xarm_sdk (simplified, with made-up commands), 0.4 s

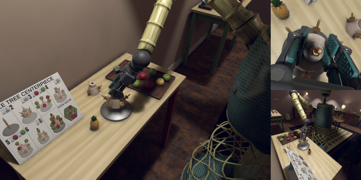R 765 10 149, 55 14 -82, 26 -97 1, 38. Camera 514 808 866, 13 -75 -65, -98 -20 3
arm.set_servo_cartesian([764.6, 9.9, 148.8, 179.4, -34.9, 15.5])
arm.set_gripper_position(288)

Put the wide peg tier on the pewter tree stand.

arm.set_servo_cartesian([765.9, 10.6, 103.6, 179.4, -34.9, 15.5])
arm.set_gripper_position(214)
